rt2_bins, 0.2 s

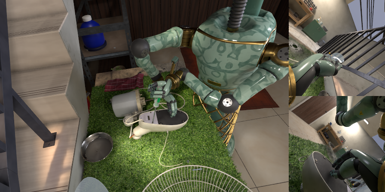R 285 -112 103, 36 36 -86, 37 79 49, 7, tips 13 30 105, 18 50 105, 4 50 105. L 380 -173 302, 68 -71 16, -73 -68 7, 0, tips 30 -58 87, 17 -35 57, 5 -35 57. Camera 730 144 740, -52 -48 -71, -60 79 -10

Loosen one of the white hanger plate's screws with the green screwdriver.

0 129 128 128 128 128 128 153 128 128 128 128 128 128 128 128 128 128 128 128 128 128 128 255 128 128 128 128 128 128 128 128 128
